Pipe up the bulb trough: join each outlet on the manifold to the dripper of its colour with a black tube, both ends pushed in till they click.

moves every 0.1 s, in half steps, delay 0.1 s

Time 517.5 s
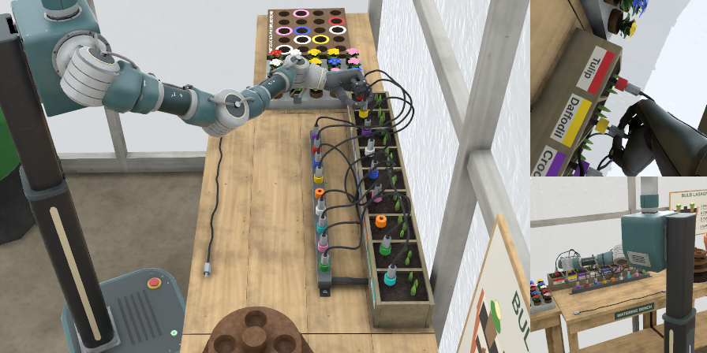C542 R561763613565529430573502568002t518535605i519558607m507546563r490543556l478542551e466729565

R496502499511500512500t502517491i503483491
R496502499521500520500
R496502499527500524500t502516491i503484491e512496481
R494502499529500524500
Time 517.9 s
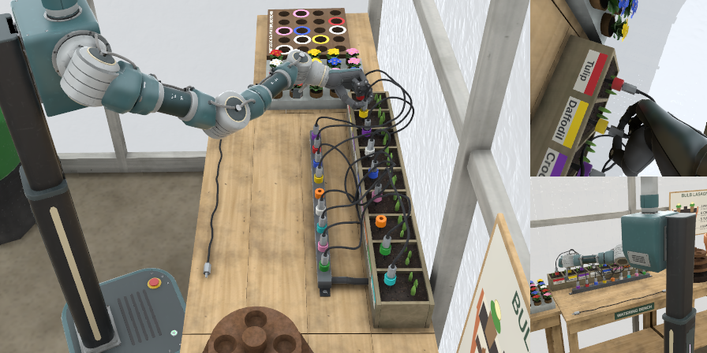C542 R561764613562541433573502568002t518534606i519558608m507546563r490543556l478542551e466730563

R494502499529500524500i503484491
R490502502527500526500t503515492
R490502502527498526500
R491502504527498524500
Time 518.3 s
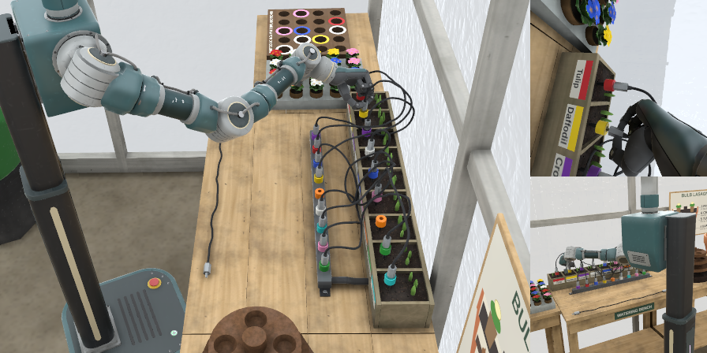C542 R561765613552564443573501568003t519534606i518558608m507546563r490543556l478542551e468729558

R493506504521500518500t501516491i504483490
R491508504514500513500
R490512502
R490514500503500503500
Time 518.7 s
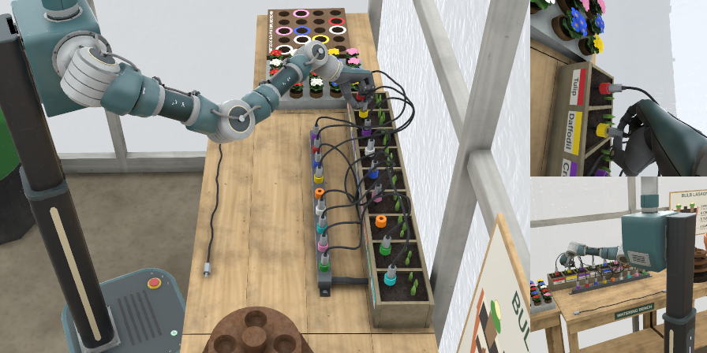C542 R560765613545576452573500568003t517534606i518558609m507546563r490543555l478542551e469729556

R490518500
R492518500
hold
hold
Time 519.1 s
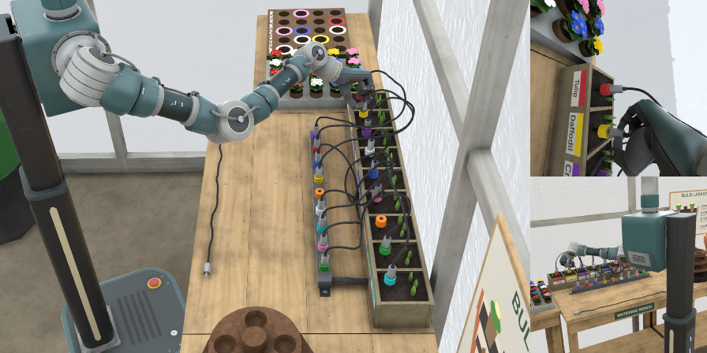C542 R560766614545576453573499568003t517534606i518559609m507546563r490543555l478542551e469730556

hold
R491520498500500502500
R491524498500500500500
R491528496500500500500
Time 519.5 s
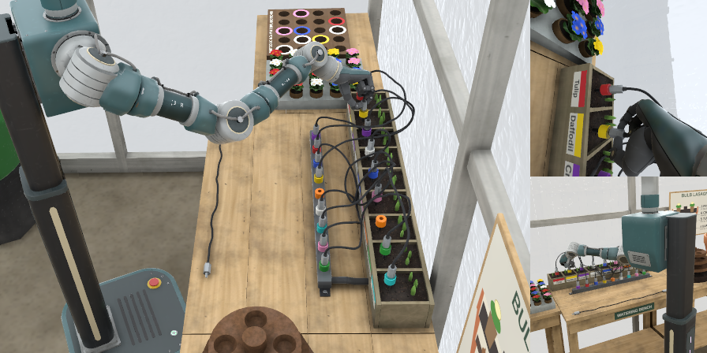C542 R560766614545576454573498569003t517534606i518559609m507546563r490543555l478542551e469730556

R491530496502500500500
R493528496
R493528496502500500500
R493530496
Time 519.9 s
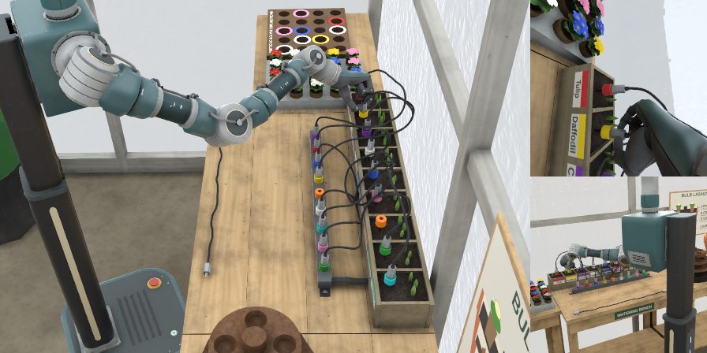C542 R560768614547576455573496569003t516534606i518559609m507546563r490543555l478542551e468731555

R493534496500500500500
R493538496500500500500
R493540496500502500500
R492540494500502502500
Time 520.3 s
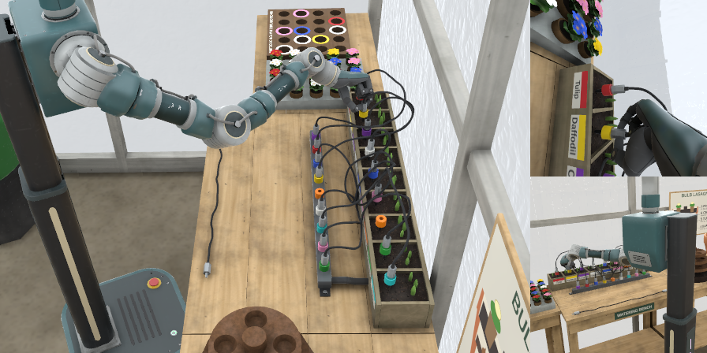C542 R560768614549576457572492569003t515534605i518559609m507546563r490543555l478542551e468732555

hold
hold
R495518497
R498502499
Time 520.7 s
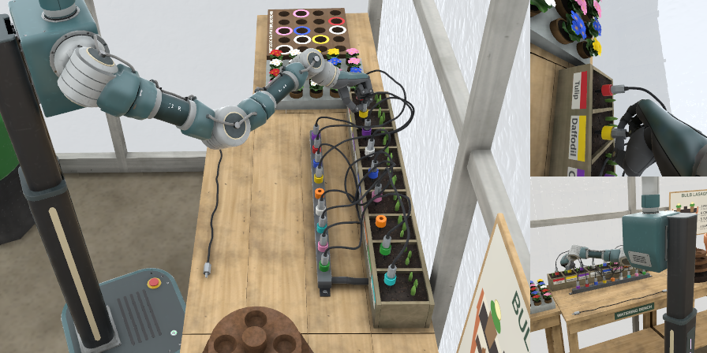C542 R560768614549576458572491568003t515535605i518559609m507546563r490543555l478542551e467733554

R498494500
R496492499
R496492499
hold
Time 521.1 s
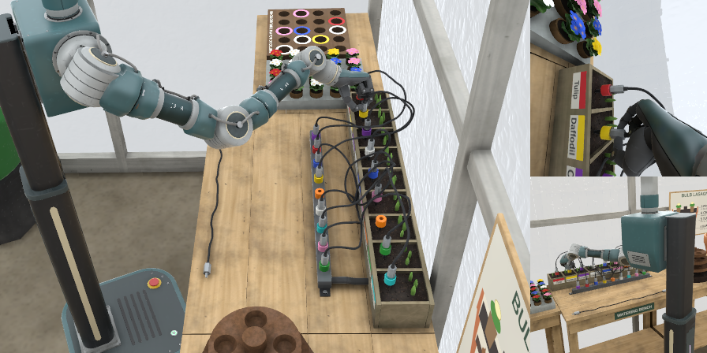C542 R560768614547577456573494568003t516534606i518558610m507546563r490543556l478542551e468732554

hold
hold
R496492501
hold
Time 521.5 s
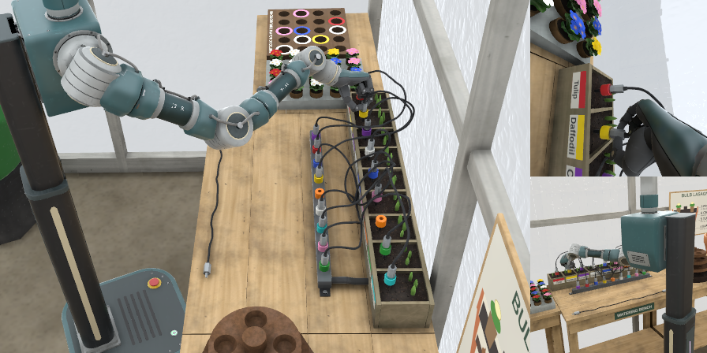C542 R560767614548576456573494568003t517534607i518558610m507546563r490543556l478542551e468732554

hold
Rt502515492i503485490m500499501r499500501l500500501
Rt501506496i501494494m500499505r499500503l500500503
Rt501497499i500505497m500499507r500498507l501498506
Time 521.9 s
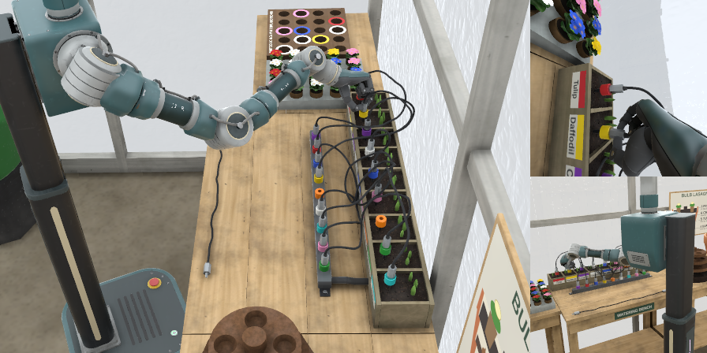C542 R560767614548576456573494568003t517534607i519558610m507545563r490543556l478542551e468732554

Rt500492501i498509498m500498509r500497508l501497507
Rt500491502i499510499m499499509r500498507l501498505
Rt500494500m499500505r500499506l500499503
Rt500499499i500502500r500500505
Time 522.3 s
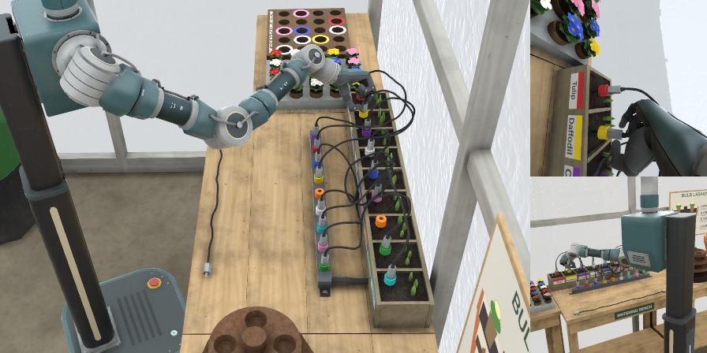C542 R560766614548576457573493568014t517526608i517567607m506543574r490540564l479539558e468732554

hold
R494498501
R489490507
R486484510
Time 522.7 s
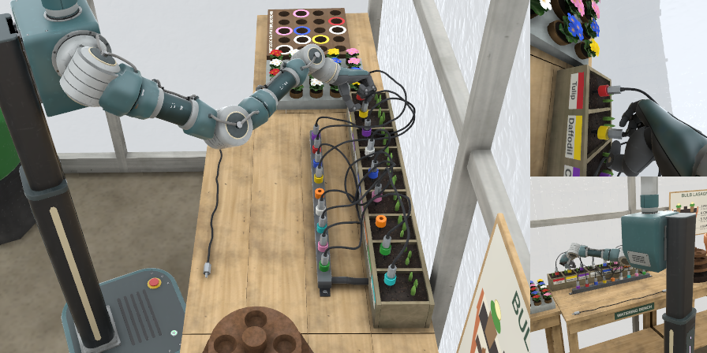C542 R560766614548576457573493568015t518526606i517568607m506544574r490540568l478539559e468732554

R484478512
R476470518r500500499
R461460532r500500498
R449450543
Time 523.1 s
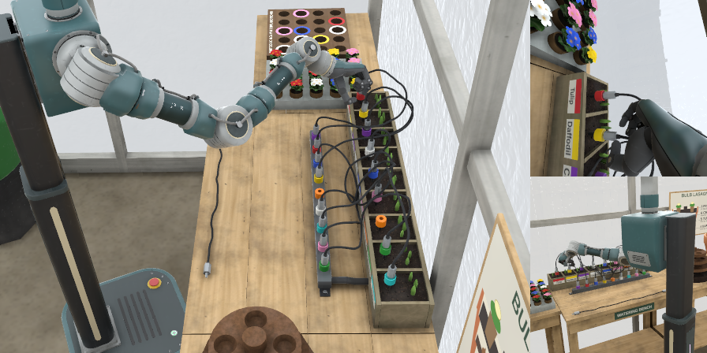C542 R556761617548577457573493568015t518526606i517568607m506544574r490540568l478539559e467732555

R446446548
R458456537r500500499
R478478518
R493494504
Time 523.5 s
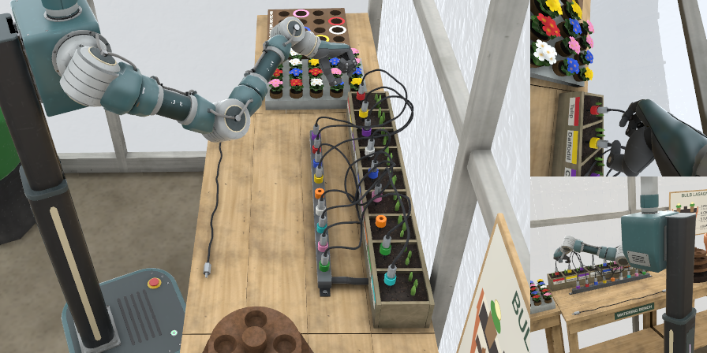C542 R547751626548576457573493568015t518526606i517568607m506544574r490540566l478539559e466732560

hold
hold
R486498485501478504500e507512455
R474496469503458505500e508524414
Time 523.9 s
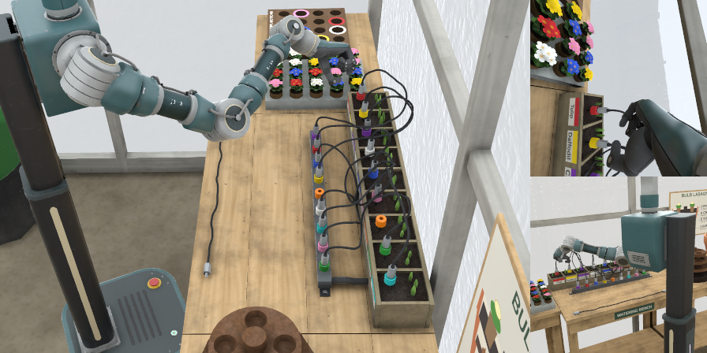C542 R547751626548577457572493569015t518526606i517568607m506544574r490540566l478539559e466731560

R469494456503448505500
R469494456501448506500
R467494459499448504500
R465494459499448502500
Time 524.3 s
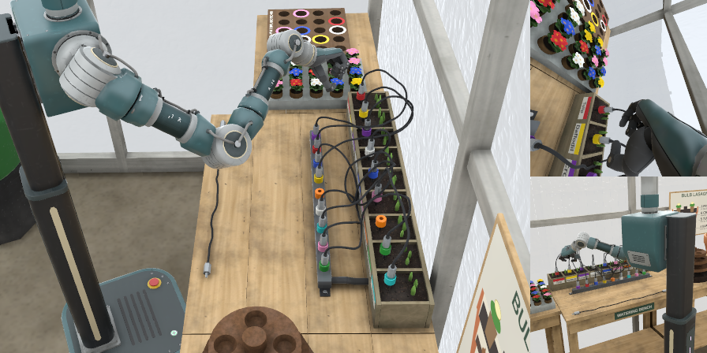C542 R541750618556580478543495590015t518526606i517568607m506544574r490540566l478539559e467736541

R465494457497448503500
R464494453495448503500
R461494452494450501500
R459494450492450502500
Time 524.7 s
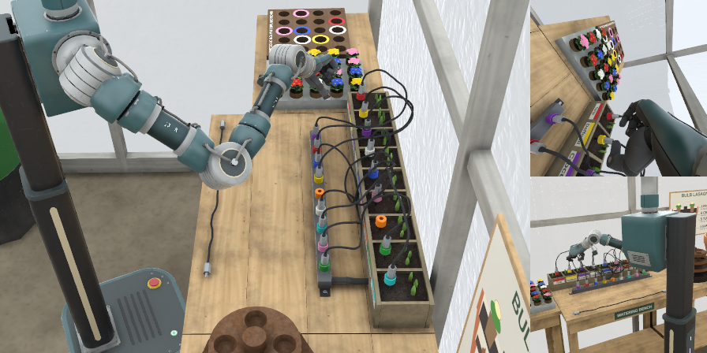C542 R535750611560580495512498599015t518526606i517568607m506544574r490540566l478539559e468734522

R459496448488452501500
R456496445486452501500
R453498442484454502500
R452498438484456502500
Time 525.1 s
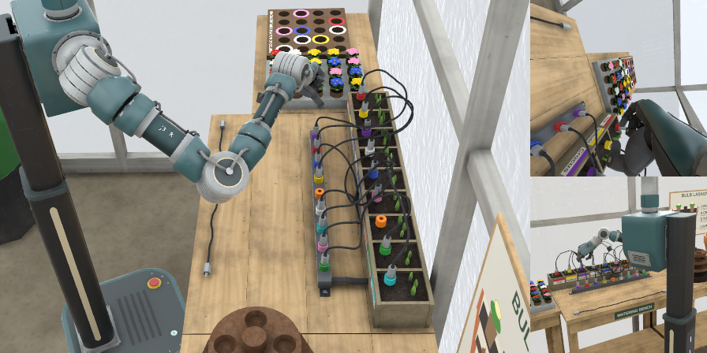C542 R525749599558581511473506596015t518526606i517568607m506544574r490540566l478539559e467729506

R449500436480456503500
R446504433478456503500
R444506429476458504500
R440506424475460506500
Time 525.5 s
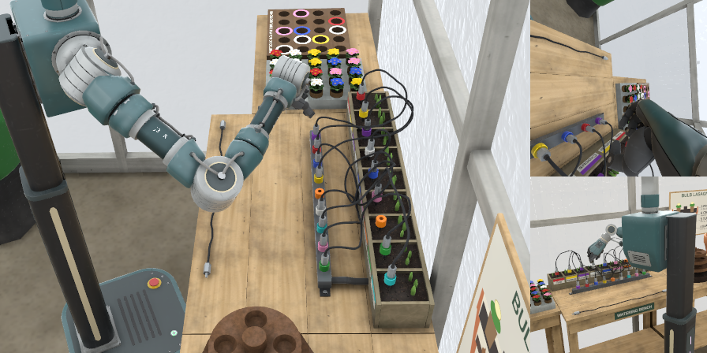C542 R515749586552584516445518582015t517526606i517568607m506544574r490540566l478539559e466722495

R437506421473462507500
R434508417471464509500
R433510413470464511500
R431510412470464511500
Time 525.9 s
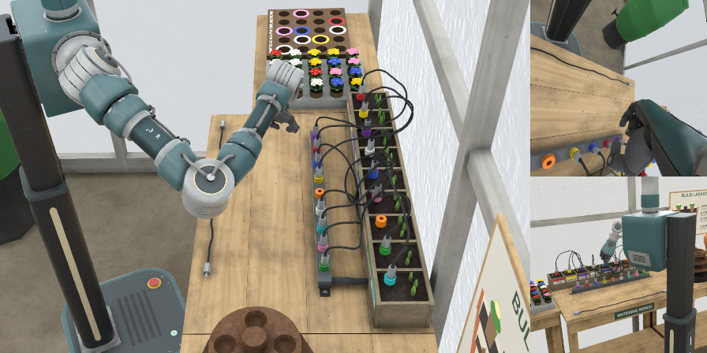C542 R502751569544589513425528560015t517526606i517568607m506544574r490540566l478539559e462716485

R428512408468466514500
R425516405466466514500
R425522403465466517500
R425530403465468519500
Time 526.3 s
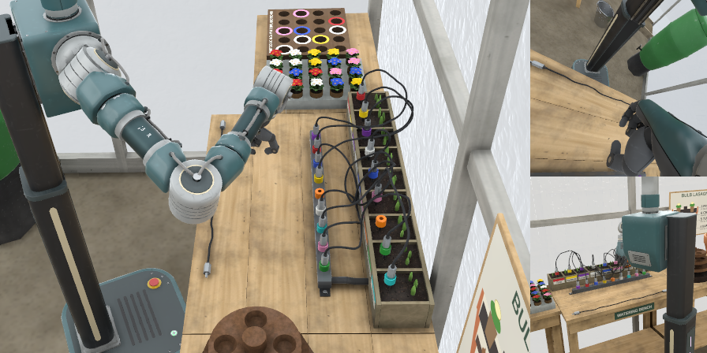C542 R489753552534594504412531536015t517526606i517568607m506544574r490540566l478539559e457709475

R425540403466470523500
R425550403465470525500
R425556405467476525500
R426560409470482522500
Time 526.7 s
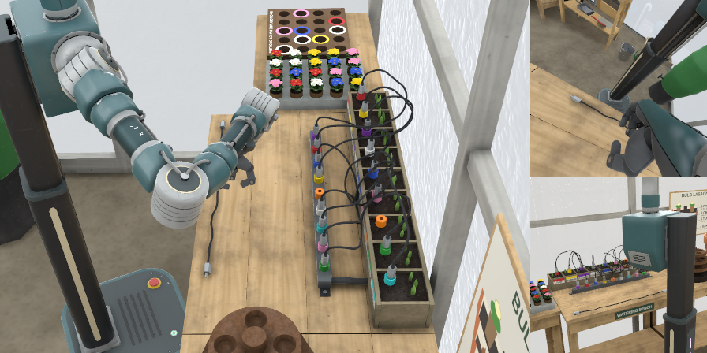C542 R471763528519597485402520505015t517526606i517568607m506544574r490540566l478539559e451704468

R434566415474490521500
R443570427476498520500
R455576443480504517500
R465576459483508514500
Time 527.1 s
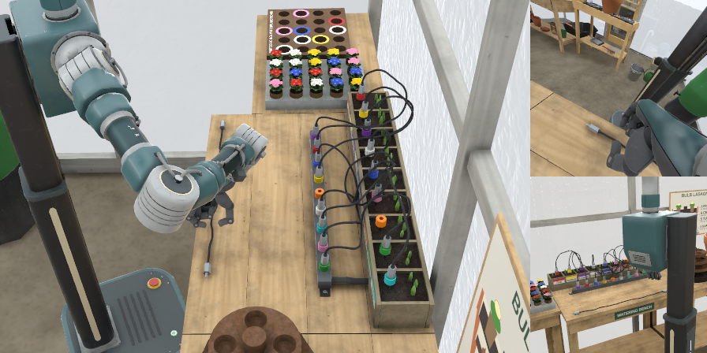C542 R458777511506595469400505497015t517526606i517568607m506544574r490540566l478539559e446702464

R480550478490508509500
hold
R498500500
hold
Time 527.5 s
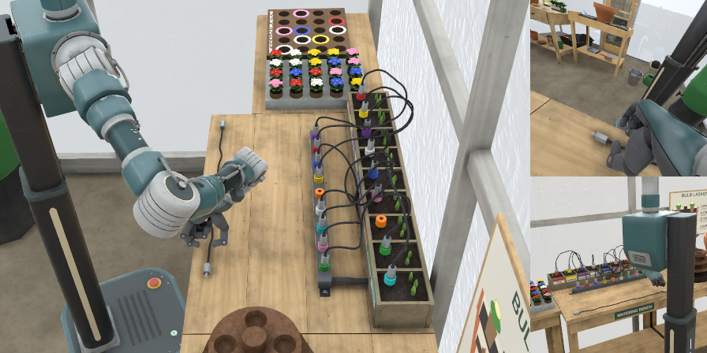C542 R454785506499593463400500501015t517526606i517568607m506544574r490540566l478539559e446706465

R498502499
R497516488
R498534476500502500500
R497542472
R496542474500502498500
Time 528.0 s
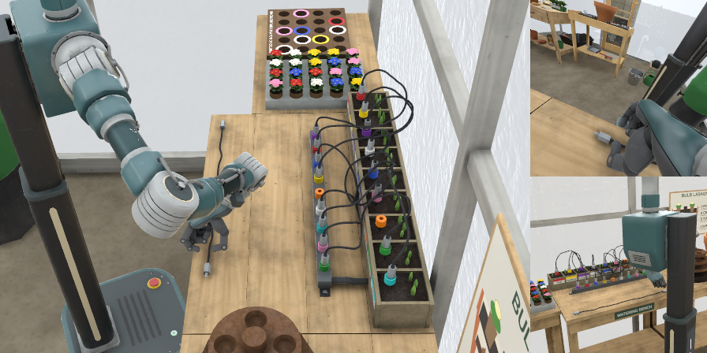C542 R454789503499593463400500502015t517526606i517568607m506544574r490540566l478539559e445706465

R497536486
R497532497
R499526502
R499520502500500500500
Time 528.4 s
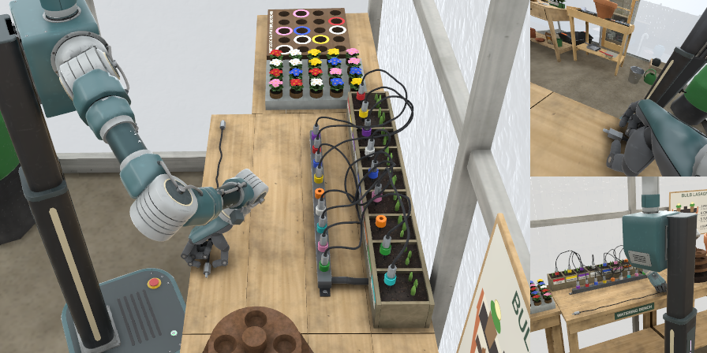C542 R454797500499593463400500503015t517526606i517568607m506544574r490540566l478539559e444709465

R499512502
R498508500
hold
Rt499504500i500497500m500500499r500500499l501500499
